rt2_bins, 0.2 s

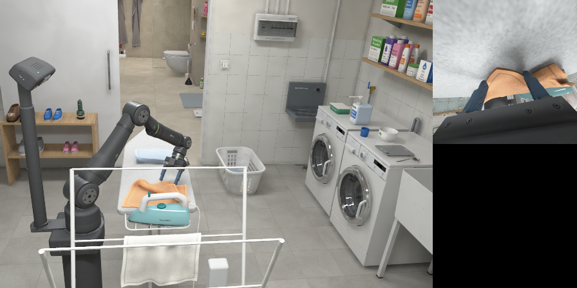R 413 298 900, -37 -52 -77, 82 -58 0, 78. Camera 296 -1569 1928, 17 90 -39, 98 -16 7

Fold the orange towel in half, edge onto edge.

0 128 128 127 128 128 128 75
